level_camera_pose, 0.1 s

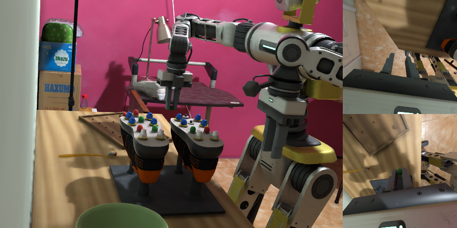R 47 395 1429, 0 100 0, 94 0 34, 14. L 249 303 849, 0 100 0, -26 0 97, 30. Base. Camera 1350, 3 28 96, 99 -12 0
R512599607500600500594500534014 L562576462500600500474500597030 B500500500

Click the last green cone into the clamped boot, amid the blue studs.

R515592596500600500579500561000
